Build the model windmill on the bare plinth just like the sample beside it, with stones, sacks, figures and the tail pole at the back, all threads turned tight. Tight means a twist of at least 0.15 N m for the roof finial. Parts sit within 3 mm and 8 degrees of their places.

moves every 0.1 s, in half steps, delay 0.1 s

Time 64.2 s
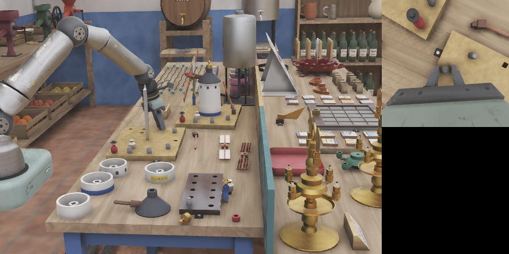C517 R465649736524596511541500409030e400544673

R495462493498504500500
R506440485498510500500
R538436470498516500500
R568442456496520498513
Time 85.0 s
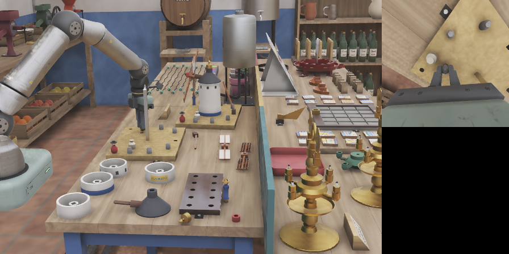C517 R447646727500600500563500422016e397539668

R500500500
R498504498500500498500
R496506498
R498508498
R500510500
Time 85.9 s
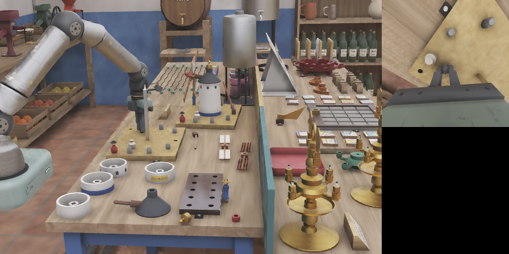C517 R446649727501600500563500422016e398539669

R500508500
R500506500
R500504500
hold
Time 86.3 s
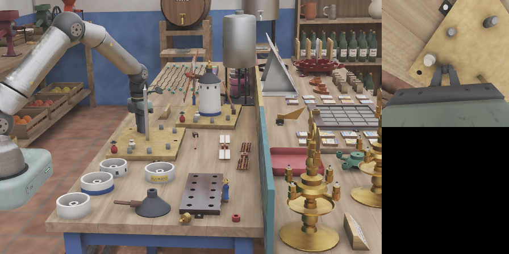C517 R446650727501600500563500422016e398540669

hold
R500500500
hold
hold
hold
R500500500500500500514
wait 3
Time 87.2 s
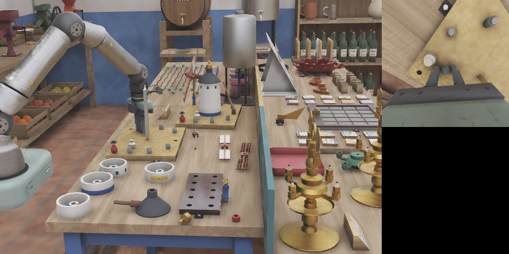C517 R446650727501600500563500422030e398540669

R502490500500498500500
R504462498498496498500
R517438492496490498500
R545434479490480497500
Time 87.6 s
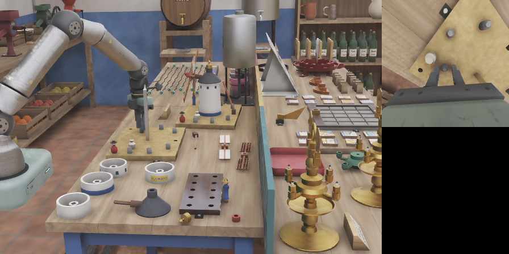C517 R447645726502600499565498424030e397539668

R573440464486474496505
R584448454484474496500
R585454448486476496500
R585460442488478497500
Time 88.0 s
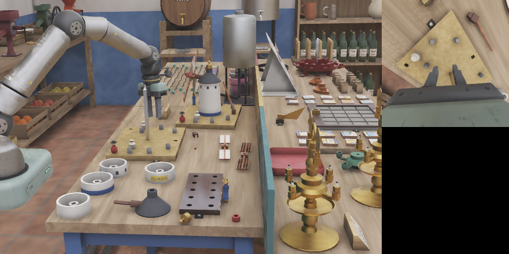C517 R463632718505599490577490438035e399539665

R584464436488478497500
R581468429486478498500
R577470425486480498500
R576474420486480498500
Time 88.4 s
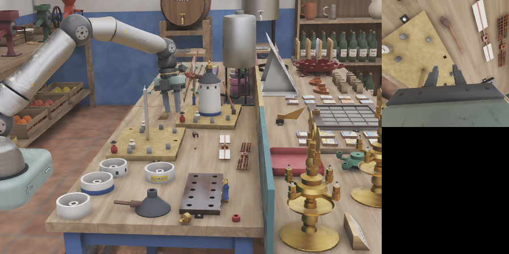C517 R481624703509598482587483453035e406542661

R572476418486480498500
R568482416488480499500
R565484411488480501500
R561486407486480500500
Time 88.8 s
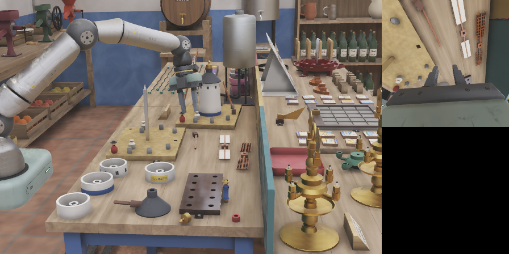C517 R497619685513596474593479468035e412545656

R556490406486480500500
R552492401486480500500
R548496399486480500500
R543500396486480502500
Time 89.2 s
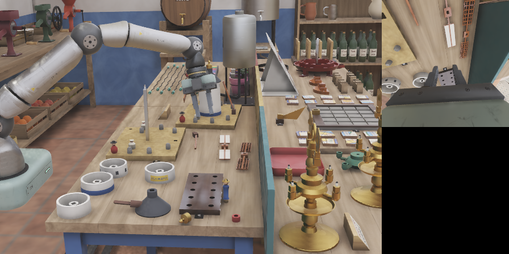C517 R509617663517593467596478485035e416547649

R537502396486480502500
R533506393486482502500
R527508394486482502500
R523514394483480504500
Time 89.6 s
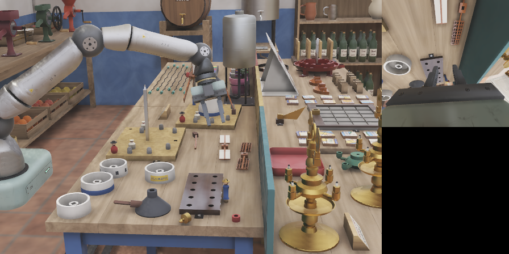C517 R517618640520589459598479502035e419548641

R517516391483480504500
R511520391485482504500
R507522392485482504500
R503526394483482504500
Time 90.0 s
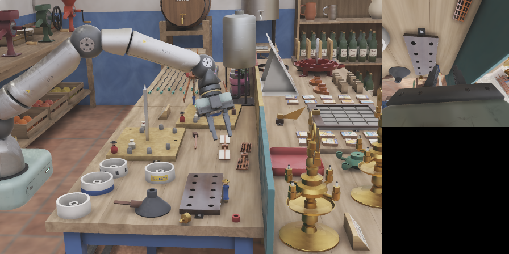C517 R520622616523585452597484519035e420547633

R496532395481482506500
R490536398481480508500
R489542406481480508500
R489544422481480508500
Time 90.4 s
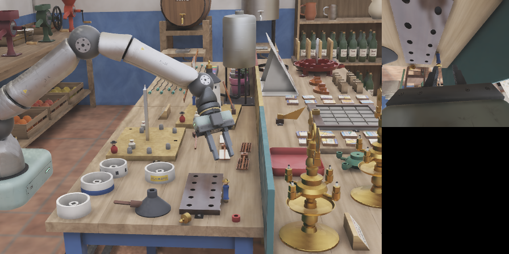C517 R519629593527579445593493535035e420547625

R492540445483484506500
R495522473492492503500
hold
hold
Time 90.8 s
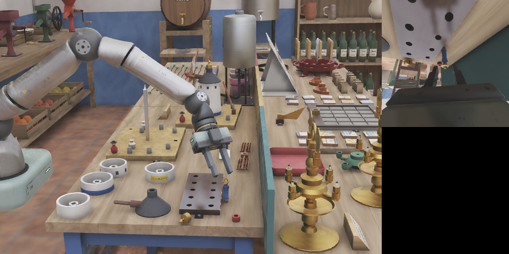C517 R517636583529575440590500544035e421548623

hold
R505516495
R508534487498500500500
R508548481
R508548483
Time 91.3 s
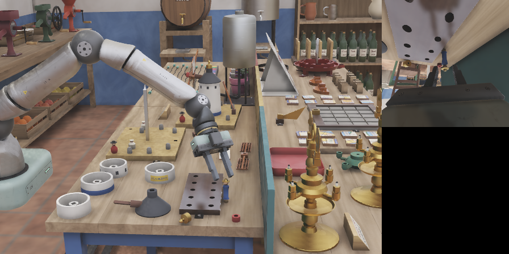C517 R518640582529574440590500544035e423550623

R506542485
R505532489
R503516494
hold
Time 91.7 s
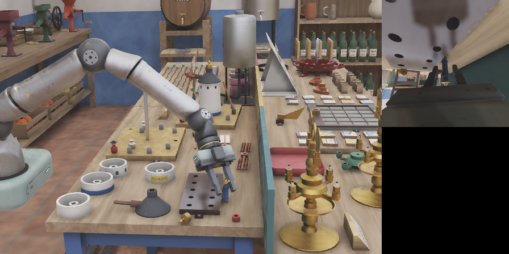C517 R520648579529574440590500544035e427556622

hold
R500500500500500500465
hold
hold
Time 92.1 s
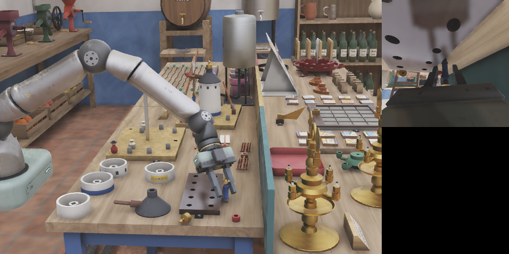C517 R520649578529574440590500544016e427557622

hold
hold
hold
R495470505500496500500
R484442514500490500500
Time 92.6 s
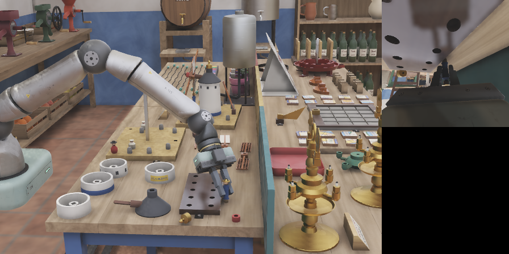C517 R520647579530574440589500545015e426555622

R460440535500484500500
R439456555500480500500
R429466570500480500500
R427476576500482502500
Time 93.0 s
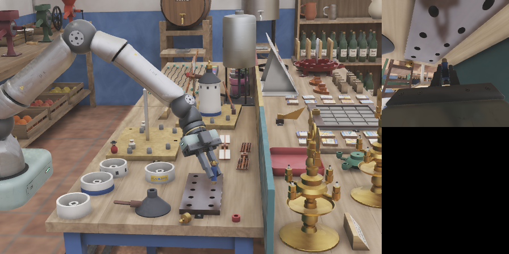C517 R510637588538574444583500555015e417542625

R428482578500484502500
R430484580500484502500
R434486583500486500500
R435490585500486500500
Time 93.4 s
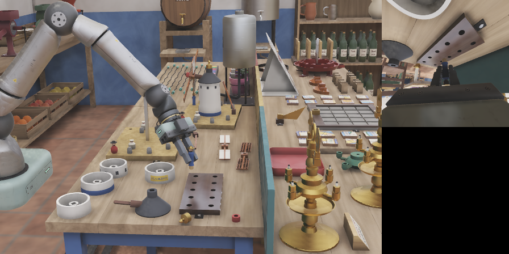C517 R492633607545574450575500567015e400528635

R436490585500486502500
R439492585502486502500
R441494590502486500500
R443494592500488500500
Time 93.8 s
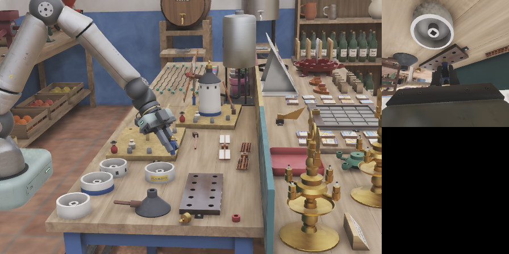C517 R480631624549574455568500574015e391523638

R443496592500488500500
R445498592500486502500
R447498592500486502500
R450500595500488500500
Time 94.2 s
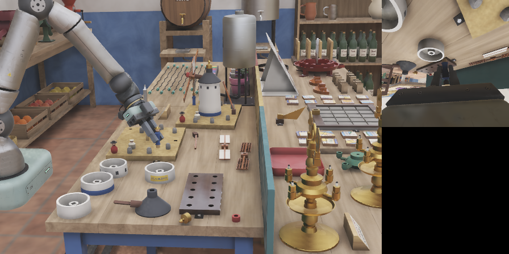C517 R466630647554574460559500581015e381519643

R450500597500488500500
R452500597500486500500
R454502597500486500500
R456504599500486500500
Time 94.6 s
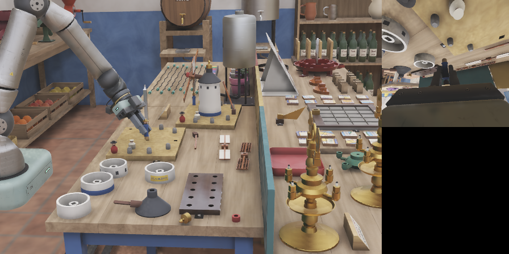C517 R457630666558574465551500586015e378518647

R458506600500486500500
R460506600500486502500
R462508602500486502500
R464508602502486500500
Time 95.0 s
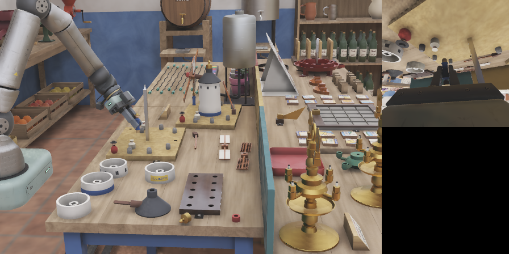C517 R448631688561574471542501591015e377520654

R468510603502484500500
R470512603500484500500
R472516603500484500500
R473518606500484500500
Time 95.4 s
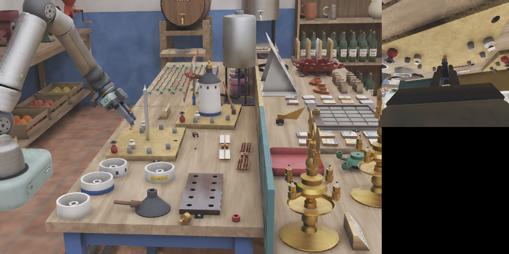C517 R439634714564574480530501595015e378526666

R480522604500482500500
R482528603502480500500
R488534583502478500500
R495536560500480500500
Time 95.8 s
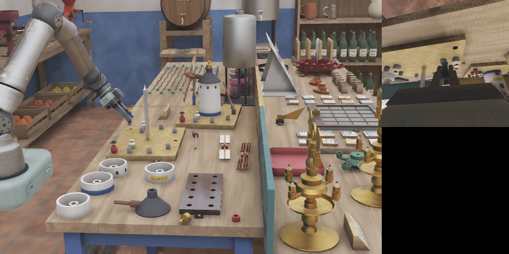C517 R436639734566575488518501598015e380533675

R498524532500488498500
hold
R500500498502498500500
hold
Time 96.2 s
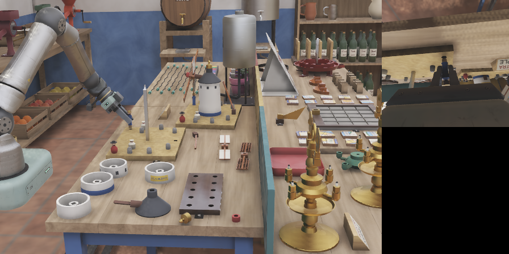C517 R435643739567574493510500599015e381537680

hold
hold
hold
R500502498500500498500
R500506498
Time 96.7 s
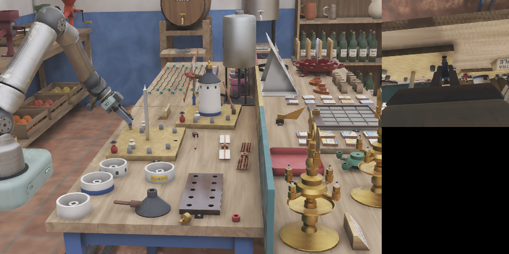C517 R435643739567574493510500600015e381537680

R500510500500500498500
R500510500
R500510500
R500510500
